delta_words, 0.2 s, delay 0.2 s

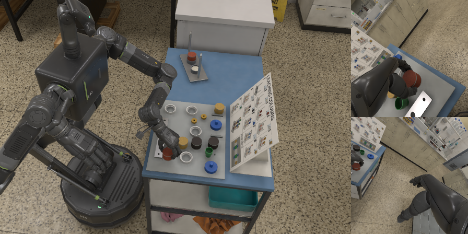R -238 857 560, 0 100 0, 95 0 -32, 96, tips 15 -12 123, 21 106 124, 4 106 125, -13 107 122, -28 104 102. L 9 1208 823, 0 100 0, -87 0 50, 43, tips 15 -17 124, 24 -76 125, 7 -75 125, -10 -41 57, -22 -41 52. Base. Camera 1283, 3 76 65, 100 -3 0

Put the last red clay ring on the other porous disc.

R away 1 tipaway 0 L right 17 up 27 away 102 ccw 5 close 15t501486497i499508499m500507498r500498499l501501501 B500500500
